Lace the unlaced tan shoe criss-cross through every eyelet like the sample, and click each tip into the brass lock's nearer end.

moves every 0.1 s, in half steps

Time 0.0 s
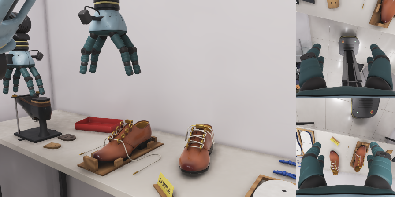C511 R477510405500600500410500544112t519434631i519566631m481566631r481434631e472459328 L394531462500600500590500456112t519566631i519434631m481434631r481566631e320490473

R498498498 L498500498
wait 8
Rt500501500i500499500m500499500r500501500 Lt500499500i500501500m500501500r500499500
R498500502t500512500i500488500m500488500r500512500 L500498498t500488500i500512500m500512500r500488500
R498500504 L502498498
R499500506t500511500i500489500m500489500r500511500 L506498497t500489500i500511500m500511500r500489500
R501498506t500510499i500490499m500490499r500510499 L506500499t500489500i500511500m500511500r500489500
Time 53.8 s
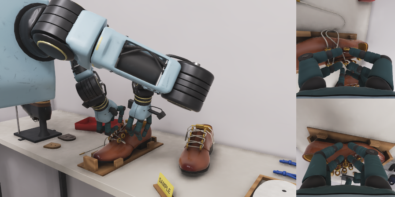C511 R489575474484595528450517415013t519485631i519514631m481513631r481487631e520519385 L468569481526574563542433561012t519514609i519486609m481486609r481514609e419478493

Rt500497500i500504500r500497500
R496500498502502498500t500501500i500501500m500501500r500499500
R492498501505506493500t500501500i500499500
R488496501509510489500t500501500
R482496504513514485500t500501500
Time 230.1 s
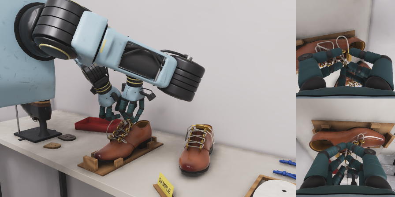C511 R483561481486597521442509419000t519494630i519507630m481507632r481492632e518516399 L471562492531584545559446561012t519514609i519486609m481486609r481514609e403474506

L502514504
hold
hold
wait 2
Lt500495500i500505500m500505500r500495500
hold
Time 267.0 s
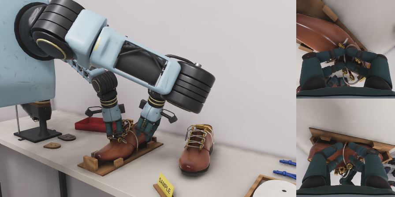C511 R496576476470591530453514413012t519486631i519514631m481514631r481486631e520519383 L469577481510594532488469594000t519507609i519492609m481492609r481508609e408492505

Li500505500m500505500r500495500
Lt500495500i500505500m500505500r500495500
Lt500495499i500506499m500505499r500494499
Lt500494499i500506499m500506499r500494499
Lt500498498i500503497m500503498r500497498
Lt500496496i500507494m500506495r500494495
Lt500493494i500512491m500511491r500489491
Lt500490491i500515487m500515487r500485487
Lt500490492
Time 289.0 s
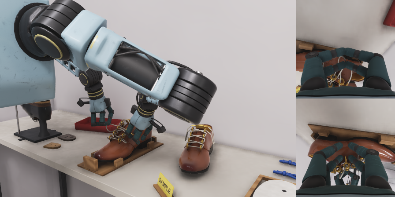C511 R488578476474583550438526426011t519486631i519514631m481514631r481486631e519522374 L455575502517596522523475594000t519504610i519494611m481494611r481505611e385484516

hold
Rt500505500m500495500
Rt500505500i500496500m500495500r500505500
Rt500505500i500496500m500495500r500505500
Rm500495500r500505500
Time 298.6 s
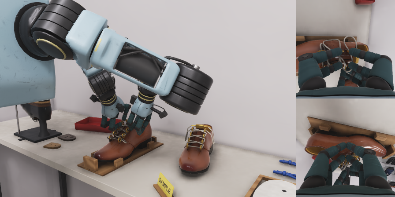C511 R488571478473590534452518414000t519495630i519508630m481508632r481492631e519520385 L471568487516578560549441564012t519514609i519486609m481486609r481514609e416480496

L502504498
L508508497
L514512499
L514514501
L512512503
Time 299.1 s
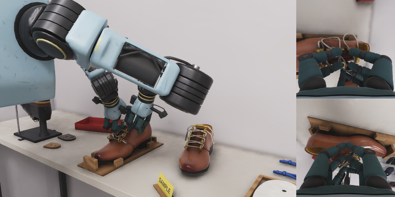C511 R488571478473590534452518414000t519495630i519508630m481508632r481492631e519520385 L473570487516578560549441564012t519514609i519486609m481486609r481514609e417482495

L508512501
L504508502
hold
hold
hold
Lt500495500i500505500m500505500r500495500
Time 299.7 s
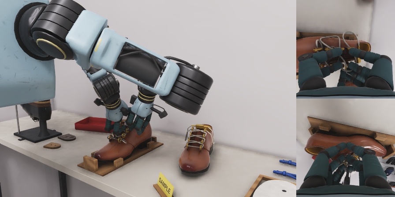C511 R488571478473590534452518414000t519495630i519508630m481508632r481492631e519520385 L474571488516578560549441564012t519514609i519486609m481486609r481514609e418483495

L498498500
Lt500495500i500505500m500505500r500495500
Lt500495500i500505500m500505500r500495500
Lt500495500i500505500m500505500r500495500
Lt500495500i500505500m500505500r500495500
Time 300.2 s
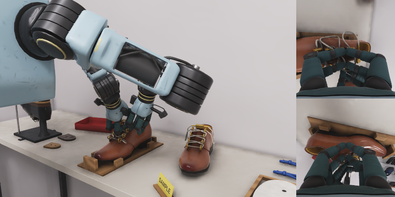C511 R488571478473590534452518414000t519495630i519508630m481508632r481492631e519520385 L475571488516578560549441564000t519506610i519493610m481492610r481507610e418483495

Lt500495500i500505500m500505500r500495500
Lt500494499i500506499m500506499r500494499
Li500507499m500507499r500494499
Lt500497497i500504497m500504497r500497497
Lt500494495i500509493m500508493r500492493
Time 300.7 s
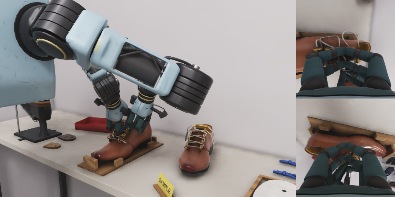C511 R488571478473590534452518414000t519495630i519508630m481508632r481492631e519520385 L475571488516578560549441564000t519505611i519493612m481494612r481507612e418483495

Lt500491492i500513489m500512489r500488489
Lt500490491i500515486m500515487r500485487
Li500515487m500514488
hold
Lr500486489
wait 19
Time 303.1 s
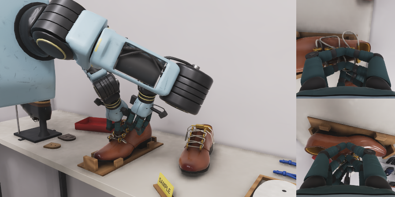C511 R488571478473590534452518414000t519495630i519508630m481508632r481492631e519520385 L475571488516578560549441564000t519504610i519494611m481495611r481505610e418483495

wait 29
L496496498
hold
L496494498
L498496498
hold
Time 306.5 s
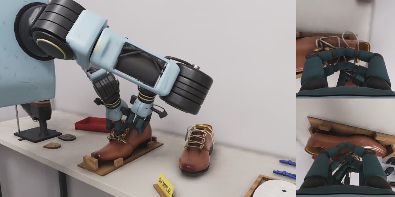C511 R488571478473590534452518414000t519495630i519508630m481508632r481492631e519520385 L474571488516578560549441564000t519504610i519494611m481495611r481505610e418483495

hold
hold
hold
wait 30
Rt500499500i500499499m500497498r500503498
Rt500495500i500503500m500502499r500498499
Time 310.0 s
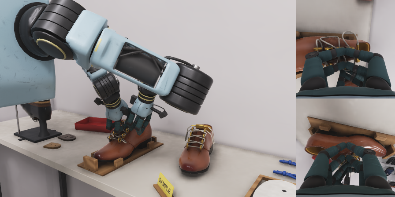C511 R488571478473590534452518414000t519494631i519508630m481508632r481492631e519520385 L475570487516578560549441564000t519504610i519494611m481495611r481505610e418483495

Rt500492501i500506501m500506500r500495500
Ri500506501m500506500r500494500
Rm500505500
Rt500498500m500502500r500498500
hold
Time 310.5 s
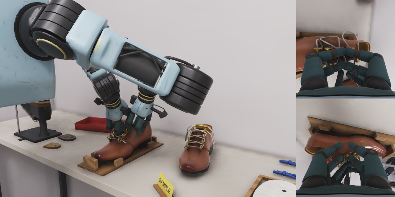C511 R488571478473590534452518414011t519486631i519514631m481514631r481486631e519520385 L475570487516578560549441564000t519504610i519494611m481495611r481505610e418483495

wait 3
R500500498
R504502498
R510502495 L492498501
R515502492500500498500 L488496501e500494500
R518498496497502494500 L484494504e496488502
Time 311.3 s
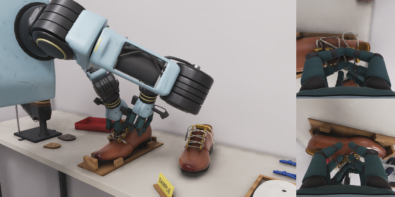C511 R490572478473590534452518414012t519486631i519514631m481514631r481486631e520520384 L474570488516578560549441564000t519504610i519494611m481495611r481505610e418482495

R518494502495502490500 L480492504
R517490508493504487500 L477492506
R515488513490504485500 L475490509
R513488513490504485500 L477490510500498500500
R509488511493502489500 L479492510500496498500
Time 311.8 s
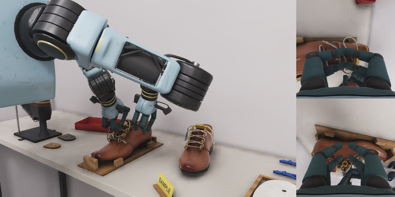C511 R494571479481594530452517414012t519486631i519514631m481514631r481486631e520519388 L470569489517578560549441564000t519504610i519494611m481495611r481505610e416480497

L487492513498494496500
R500494502498500496500 L491494515495494494500
L497496514
L501500512498496496500
hold
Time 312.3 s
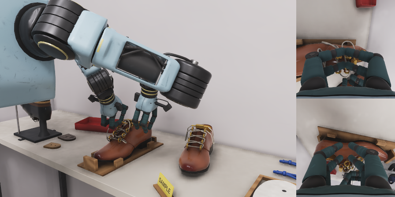C511 R495570480484595528452517414012t519486631i519514631m481514631r481486631e520518390 L469568492517579559545441567000t519504610i519494611m481495611r481505610e413479499

hold
hold
hold
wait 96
R498502500504498502500 L500500496500498500500
R496504502507496505500 L503502494502496500500
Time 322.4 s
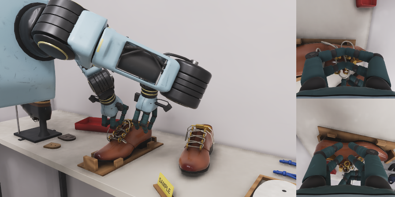C511 R495570480483594529452518414012t519486631i519514631m481514631r481486631e520518390 L469568492516579559544441567000t519504610i519494611m481495611r481505610e413479499

R496506502509494509500 L507504491
R494506503509494509500 L509504493
R494506503511492509500 L512504497504502500500
R492506503511492509500 L516502496506504501500
R494506503511492509500 L518500498512508503500
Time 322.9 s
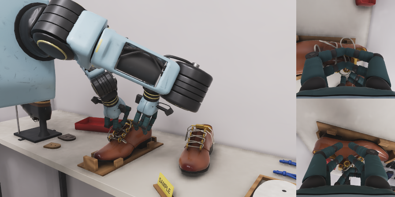C511 R494571481476591534455521413012t519486631i519514631m481514631r481486631e520519387 L472569491516577561544439566000t519504610i519494611m481495611r481505610e416481497

R494506501509492511500 L520498498515512507500e520516480
R494506501509492511500 L520498496519516508500e515526486
R494506503509494509500 L518498494519516508500e513532489
R494504503507496505500 L510498495515512507500e509524491
R494502503504498504500 L504498498e506518495
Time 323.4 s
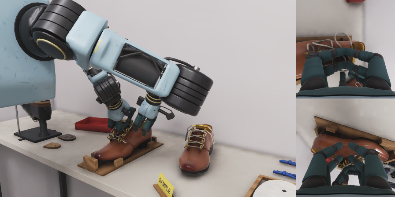C511 R493572481469587538458523412012t519486631i519514631m481514631r481486631e519521385 L476569490518571568553435554000t519504610i519494611m481495611r481505610e419485494

R496500500 Le502506498
hold
hold
hold
hold
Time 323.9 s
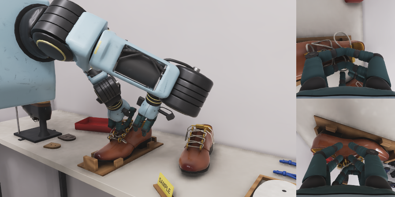C511 R493573481468587538458523412012t519486631i519514631m481514631r481486631e519521384 L476569490518570569554435553000t519504610i519494611m481495611r481505610e419486493

hold
hold
hold
hold
hold
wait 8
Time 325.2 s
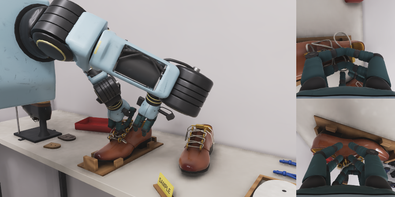C511 R493573481468587538458523412012t519486631i519514631m481514631r481486631e519521384 L476569490518570569554435553000t519504610i519494611m481495611r481505610e419486493

hold
hold
hold
hold
hold
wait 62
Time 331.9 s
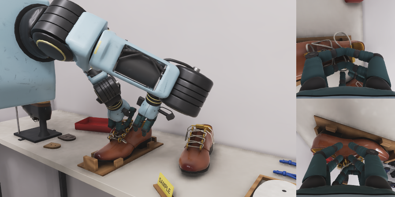C511 R493573481468587538458523412012t519486631i519514631m481514631r481486631e519521384 L476569490518570569554435553000t519504610i519494611m481495611r481505610e419486493

hold
hold
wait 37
R494500501502500500500
R488500503504500500500
R482500506506500499500
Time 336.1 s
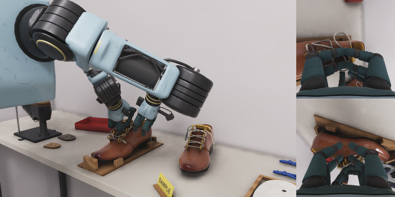C511 R492573482468586539458524413012t519486631i519514631m481514631r481486631e519522384 L476569490518570569554435553000t519504610i519494611m481495611r481505610e419486493

R481500508508500499500
R482498506
R484498506
hold
R492498501502500500500
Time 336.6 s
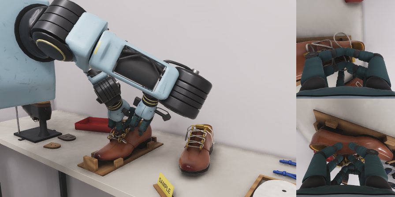C511 R490573483468585542458527413012t519486631i519514631m481514631r481486631e519522384 L476569490518570569554435553000t519504610i519494611m481495611r481505610e419486493

hold
hold
hold
hold
hold
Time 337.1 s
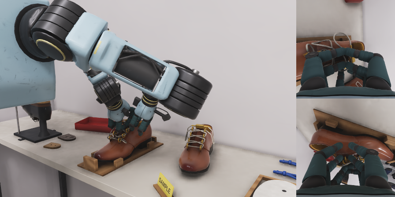C511 R490573483468585542458528414012t519486631i519514631m481514631r481486631e519523384 L476569490518570569554435553000t519504610i519494611m481495611r481505610e419486493

hold
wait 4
R498498500
hold
hold
hold
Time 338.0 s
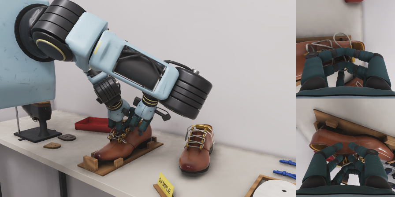C511 R490572483468585542458528414012t519486631i519514631m481514631r481486631e519522384 L476569490518570569554435553000t519504610i519494611m481495611r481505610e419486493

hold
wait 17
Rt500505500i500494500m500494500r500505500
hold
Rt500505500r500505500
Rt500505500i500494500m500494500r500506500
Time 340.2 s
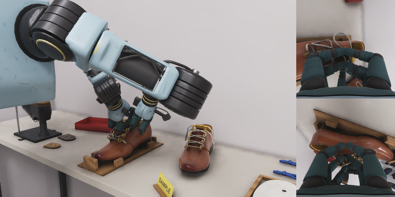C511 R490572483468585542458528414001t519491631i519509631m481509631r481490631e519522384 L476569490518570569554435553000t519504610i519494611m481495611r481505610e419486493

Rt500505500i500494500m500494500r500506500
Rt500505500i500494500m500499500r500501500
Rt500506500i500494500r500500499
Rt500503499i500496498m500495498r500505498
Rt500505497i500492496m500490496r500510497
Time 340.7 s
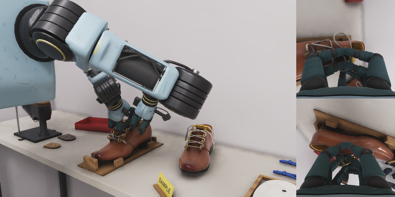C511 R490572483468585542458528414000t519494632i519507633m481508632r481491632e519522384 L476569490518570569554435553000t519504610i519494611m481495611r481505610e419486493

Rt500505497i500491496m500489497
Ri500491496
hold
Rm500490496
Rr500509496
hold
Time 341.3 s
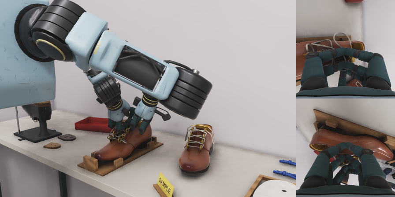C511 R490572483468585542458528414000t519494632i519506632m481508633r481492632e519522384 L476569490518570569554435553000t519504610i519494611m481495611r481505610e419486493

hold
hold
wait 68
Lt500494494i500511490m500510491r500490491
Lt500502497i500502495m500501495r500499496
Lt500509499i500494498m500493498r500507499
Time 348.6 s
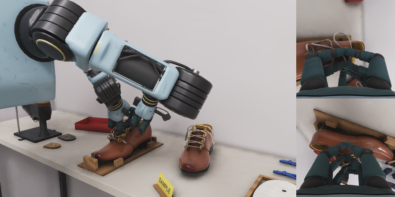C511 R490572483468585542458528414000t519494632i519506632m481508633r481492632e519522384 L476569490518570569554435553000t519506609i519494609m481493610r481506609e419486493

Lt500509500i500492499m500492499r500509499
Lm500492500r500509500
Lm500495500r500505500
Lm500498500
Lt500501500
hold
Lr500499500
L494500501500498500500
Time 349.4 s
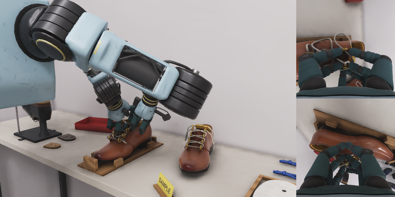C511 R490572483468585542458528414000t519494632i519506632m481508633r481492632e519522384 L476569490518570569554435553012t519514609i519486609m481485609r481515609e419486493

L490500501500496502500
L484502504500492504500
L478502504503488506500
L475500507503488508500
L473500507505488508500
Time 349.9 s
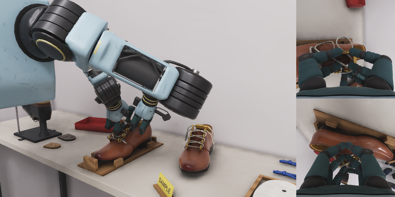C511 R490572483468585542458528414000t519494632i519506632m481508633r481492632e519522384 L474569491512570570553436555012t519514609i519486609m481485609r481514609e419486493

L475500507505490506500
L478500504504492504500
hold
L490498501
L494498501500498500500
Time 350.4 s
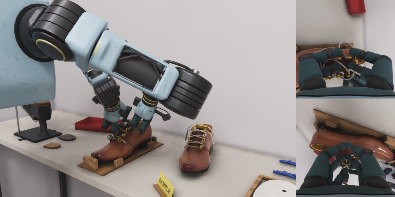C511 R490572483468585542458528414000t519494632i519506632m481508633r481492632e519522384 L470569492507569572552436556012t519514609i519486609m481485609r481514609e419487493

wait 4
Ri500492497
hold
Rt500504498
Ri500493497
hold
Rt500504498
hold
Rt500503498
Ri500494497
hold
Ri500495497
Ri500495497
R500498498498502496500t500503498
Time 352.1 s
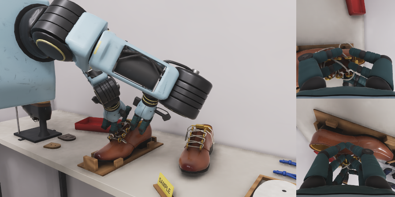C511 R490572483468585542458528414000t519493631i519506632m481508633r481492632e519522384 L470569492507569572552436557012t519514609i519486609m481485609r481514609e419487493

R502498498495506492500i500495497
R506498495491508487500
R506496495486512483500
R509494491481512476500i500496498
R511490491477514472500
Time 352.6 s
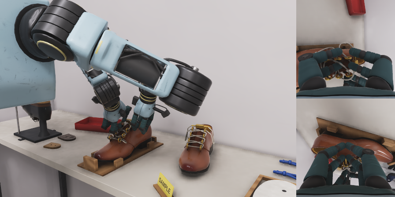C511 R492572482480591537455525414000t519493630i519506631m481508633r481492632e519521386 L470569492507569572552436557012t519514609i519486609m481485609r481514609e419487493

R520484484472514467500t500502499
R530476479468512465500
R542470474464510463500
R547466469462508464500
R551462469467506469500
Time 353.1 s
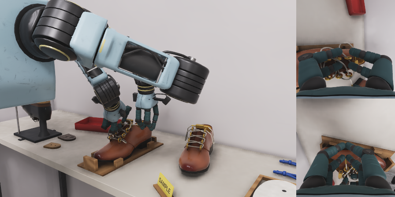C511 R500568477504599516454516413000t519493630i519506631m481508633r481492632e520517394 L470569492507569572552436557012t519514609i519486609m481485609r481514609e419487493

R551460467473504475500
R549458467478502478500
R549458467480500482500i500496498
R547458469482500482500
R547458471484502484500
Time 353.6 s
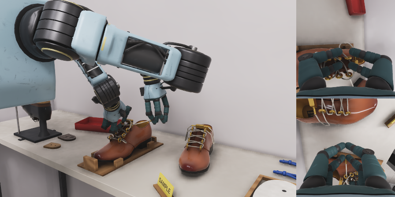C511 R510560470518598502455510411000t519493630i519506631m481508633r481492632e521511396 L470569492507569572552436557012t519514609i519486609m481485609r481514609e419487493

R540464476486502485500
R532470479489502489500t500502499
R521480486491500493500
hold
Ri500497498
